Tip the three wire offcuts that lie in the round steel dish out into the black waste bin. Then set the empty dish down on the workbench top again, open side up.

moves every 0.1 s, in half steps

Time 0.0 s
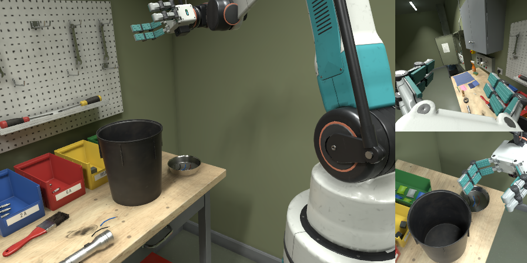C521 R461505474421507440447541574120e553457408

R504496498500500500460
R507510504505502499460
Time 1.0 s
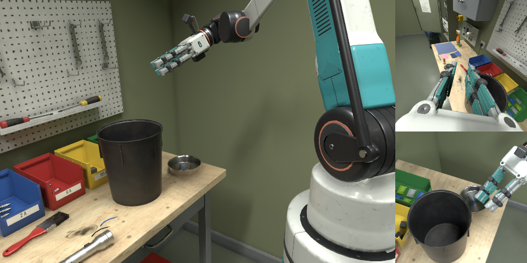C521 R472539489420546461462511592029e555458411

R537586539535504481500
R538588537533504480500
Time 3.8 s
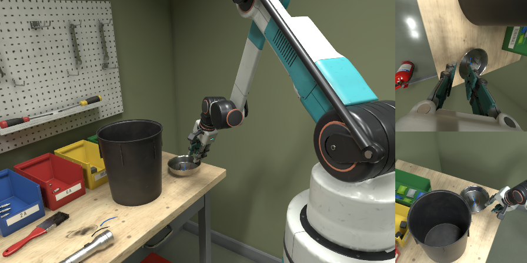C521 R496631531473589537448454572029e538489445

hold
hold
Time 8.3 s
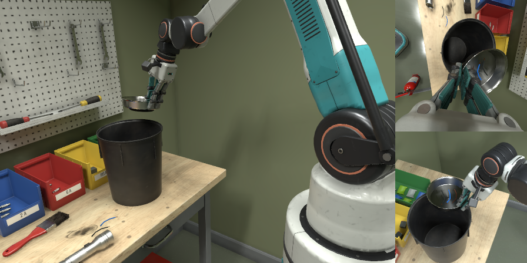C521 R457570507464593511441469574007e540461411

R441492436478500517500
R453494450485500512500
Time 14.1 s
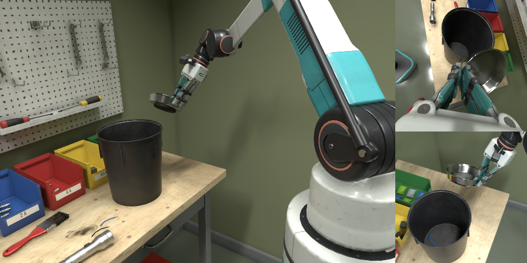C521 R481577532449585488450482584007e547476436

R536554529531504479500
R532558524530504481500
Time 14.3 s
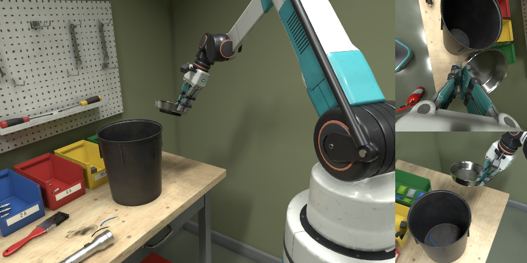C521 R484584536456590499449476583007e547476435

R527564521531502479500
R524574519531502479500
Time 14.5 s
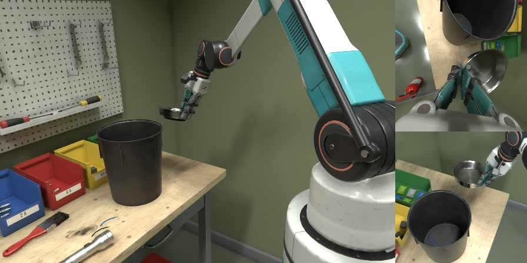C521 R487592538464593510447471580007e545476435

R521584515530504481500
R518594513528504482500
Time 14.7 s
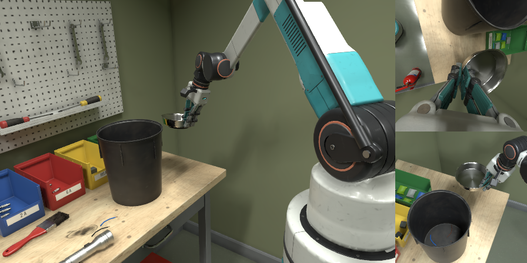C521 R489599540469593518447467578007e543477436

R516600512524504484500
R512602507515504491500
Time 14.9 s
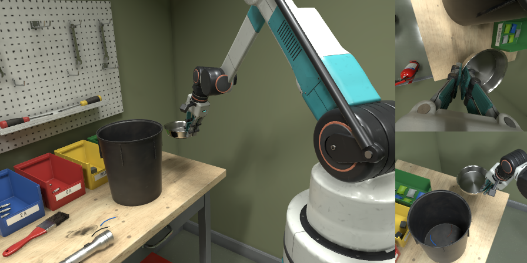C521 R490611542476593527445464576007e540482439

R508604502508502495500
R506604501504502498500
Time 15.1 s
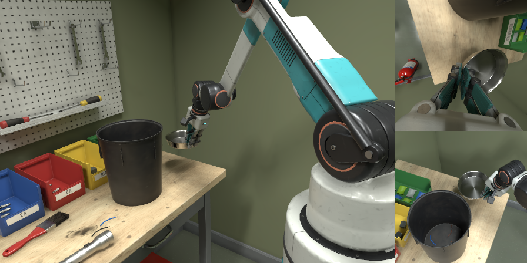C521 R491626543479593530445463575007e537489444

R505600499502502501500
R504592498
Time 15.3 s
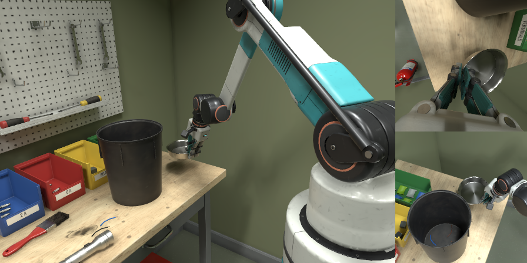C521 R491638543479593530446463575007e535497449

R504580498
R504564498
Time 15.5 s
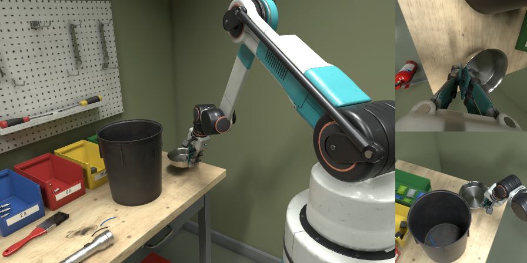C521 R491647543479593530446463575007e534504453

R504550498
R502534497
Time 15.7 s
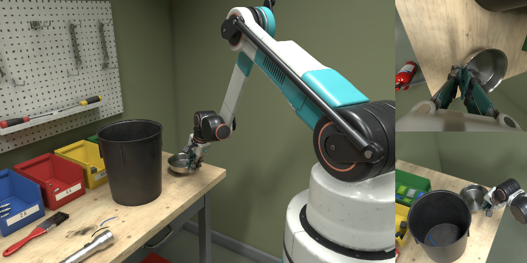C521 R492653543479593530446463575007e533509456

R501520498
R501508498
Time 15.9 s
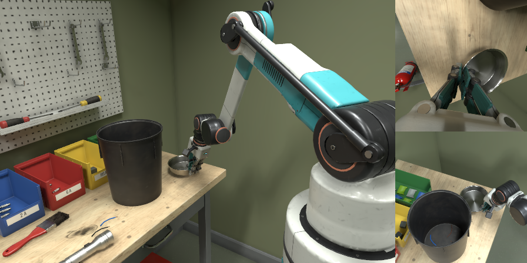C521 R491655543479593530446463575007e533511456

hold
hold
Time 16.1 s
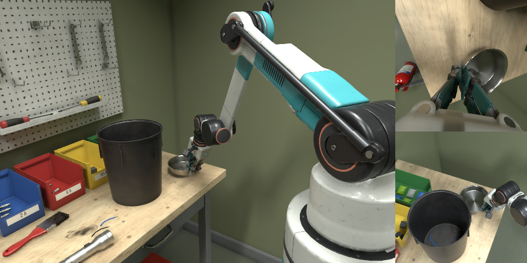C521 R491655543478593531446462575007e532512457

R503500499501500498540
R503500499501500498540
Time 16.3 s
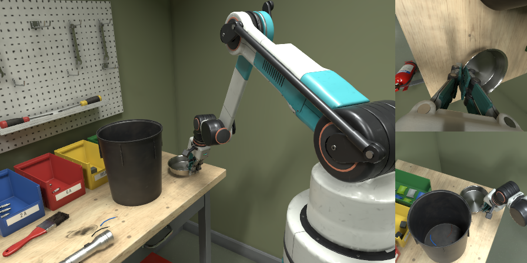C521 R491655543479593531446462575007e532512456

R503500499500500500540
R503500499500500500540
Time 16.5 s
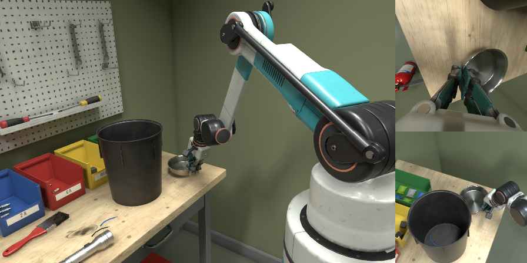C521 R491655543479593531446462575007e532512456

R503500499498500499540
R503500499498500499540
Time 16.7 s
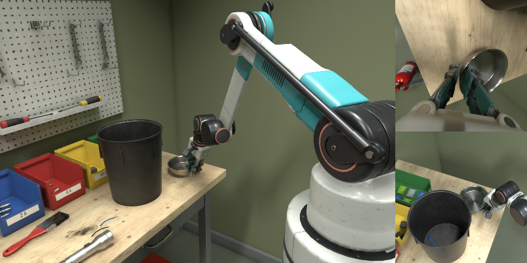C521 R491655543479593530446463575027e532512457

R503498499500500500538
hold
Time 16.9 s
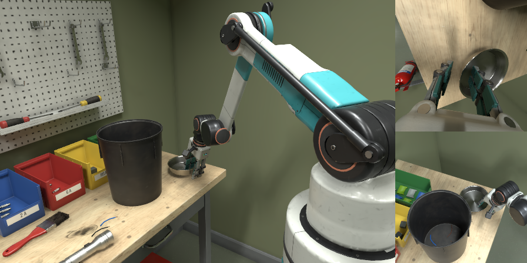C521 R491655543479593531446463575053e532512457

hold
hold
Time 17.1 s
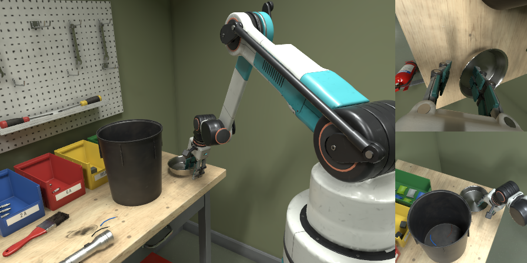C521 R492655543479593531446463575055e532512457

R504482493
R510458487
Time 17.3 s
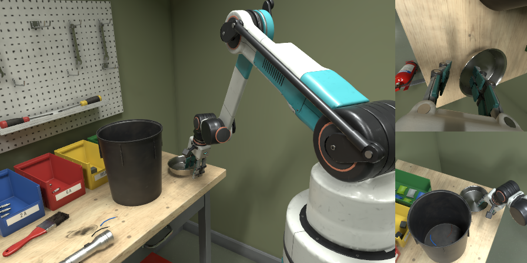C521 R492653542479593531445463575055e532511456

R515430479503500502500
R519410472509500505500
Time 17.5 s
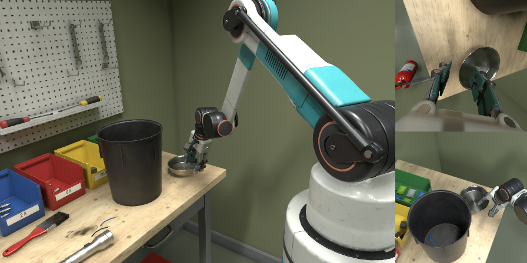C521 R493647540479593532446462575055e534504453

R520404470509500508500
R517410475511500509500
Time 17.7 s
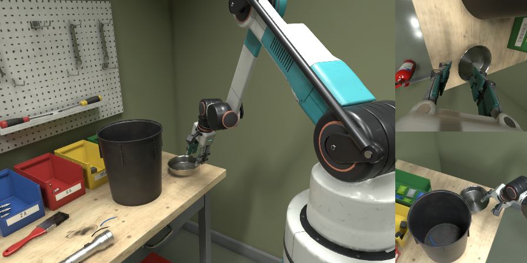C521 R496634536475590536447457573055e537494448

R512434484510500506500
R507470493
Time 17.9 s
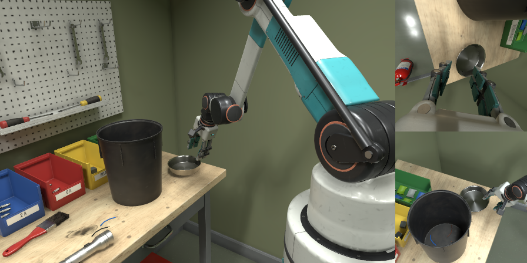C521 R497628535474588539448453572055e539488444

hold
R500498500
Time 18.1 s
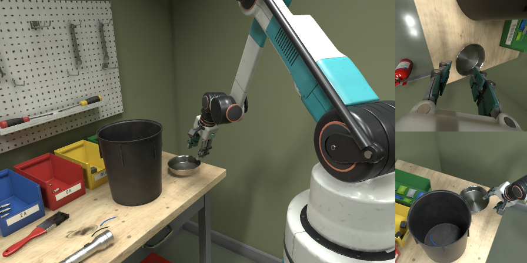C521 R497628535474588539448453572054e539488444

hold
hold
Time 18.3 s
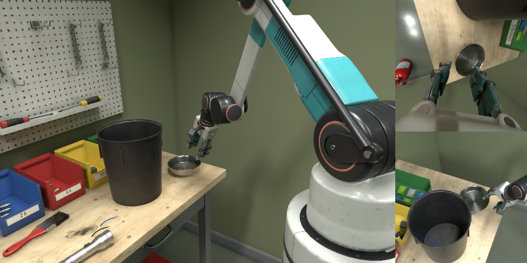C521 R496628535474588539448453572055e539487444

hold
R502496497
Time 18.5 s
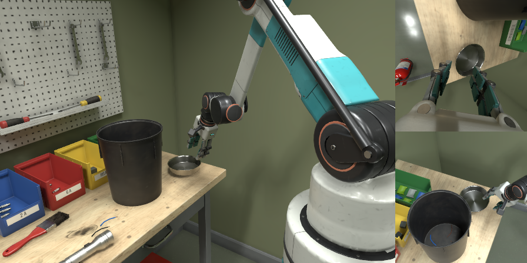C521 R497628535474588539448453571054e539487444

hold
hold
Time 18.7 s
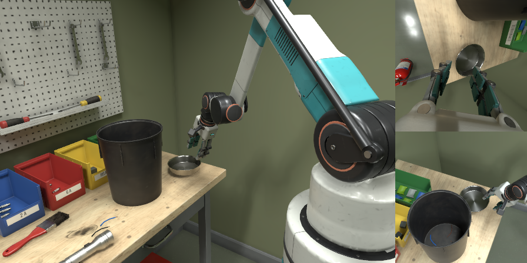C521 R496628535474588539448453571054e539487444

hold
hold
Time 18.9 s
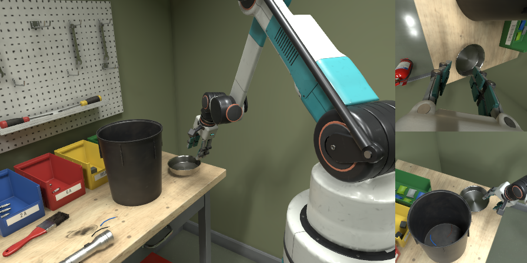C521 R496628535474588539448453571054e539487444

hold
hold
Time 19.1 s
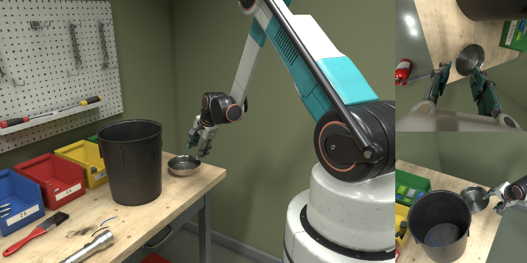C521 R496628535474588539448453571054e539487444

done
